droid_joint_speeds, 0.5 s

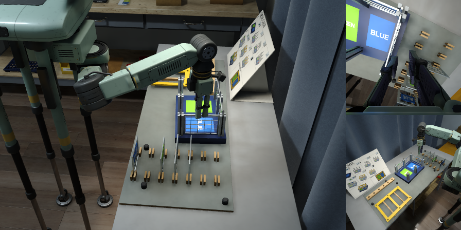R joints 78 110 -72 101 -67 102 5, 650 -184 1003, 1 0 -100, 39 -92 0, 23. Torso joints 609. Base. Camera 636 -1171 1767, -6 78 -62, 100 8 0

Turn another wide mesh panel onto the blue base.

[0.17, -0.13, -0.01, -0.05, -0.13, 0.03, -1.37, 0.81, 0.002, 0.000, 0.000, 0.000]
